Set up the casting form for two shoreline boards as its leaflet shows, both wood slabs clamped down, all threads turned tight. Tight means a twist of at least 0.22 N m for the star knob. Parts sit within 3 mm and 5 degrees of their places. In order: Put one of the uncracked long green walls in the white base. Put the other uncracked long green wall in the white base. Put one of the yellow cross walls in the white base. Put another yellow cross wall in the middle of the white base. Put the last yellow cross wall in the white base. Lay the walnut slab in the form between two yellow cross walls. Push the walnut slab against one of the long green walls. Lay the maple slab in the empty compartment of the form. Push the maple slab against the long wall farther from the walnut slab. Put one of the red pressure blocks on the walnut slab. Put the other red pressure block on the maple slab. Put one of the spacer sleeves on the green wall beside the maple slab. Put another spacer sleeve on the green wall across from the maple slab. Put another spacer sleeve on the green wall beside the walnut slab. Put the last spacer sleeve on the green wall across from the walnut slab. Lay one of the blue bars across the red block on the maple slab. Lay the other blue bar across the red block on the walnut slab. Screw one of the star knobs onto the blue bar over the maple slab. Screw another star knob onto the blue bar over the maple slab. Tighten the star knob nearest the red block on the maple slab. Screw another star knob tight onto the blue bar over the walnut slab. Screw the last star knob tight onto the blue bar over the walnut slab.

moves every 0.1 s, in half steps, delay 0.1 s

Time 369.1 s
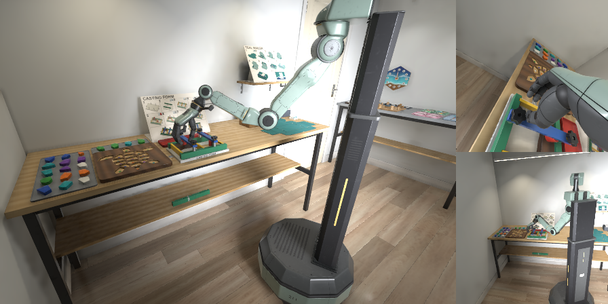C523 R452598516500600500411500455033t513532647i531585650m508585650r487548579e556571529

R529502492t505491502
R525500483t508495501
R515500475t509499501
R507500474t509503500
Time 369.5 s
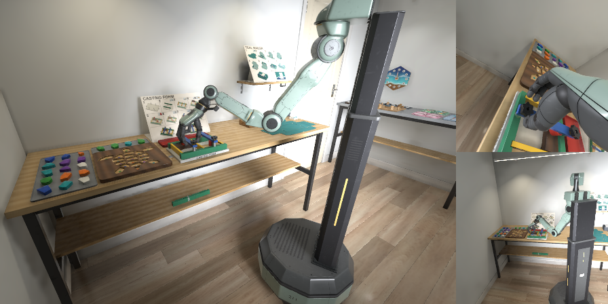C523 R459598513500600500411500454048t516518649i531585650m508585650r487548579e562575528

R509500494498500502500t507506500
R514496518t505509499
R515496524498500502500t502508499
R511498516t498505499
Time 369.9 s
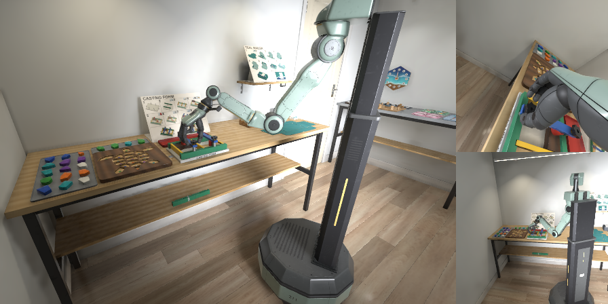C523 R461598515498600499411498454040t523526649i531585650m508585650r487548579e565577528

R505500507t497502500
R500500502500500500500t497500500
hold
hold
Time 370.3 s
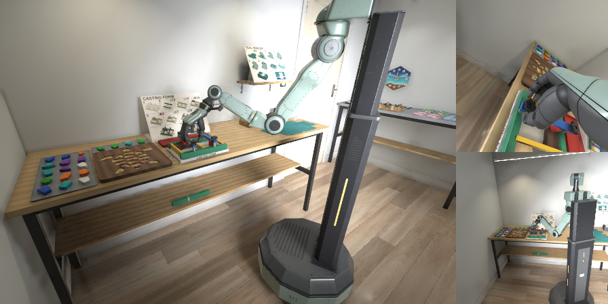C523 R462598515498600499411498454038t520528649i531585650m508585650r487548579e565577529

hold
hold
R500500500500468500500t500503500i500497500m500496499
R500500500500434500500t500504500i500496500m500494499
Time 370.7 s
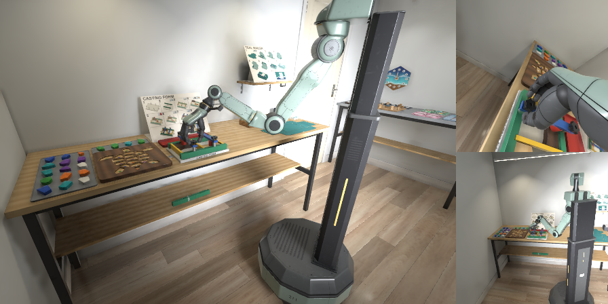C523 R462598516498600499413498451038t520527649i531585650m508585650r487548579e565577529

R498500502498436500500m500494500
R498500502498466500500t499504500i500496500m500495500
R500500500t499504500i500496500m500501500
Rt499500500i500496500
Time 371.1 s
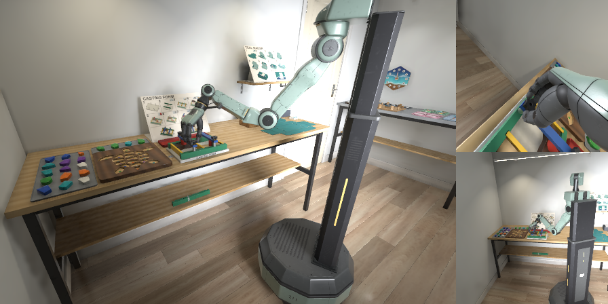C523 R461598516498600498436497423029t520532649i531580650m508579650r487548579e558572533

Rt500502499i499499500m500498499
Rt502515496i499494498m499491497r500500498
R500502500500512500500t503521494i498492497m499488496r500500496
R500500500500544500500t502521494i499491497
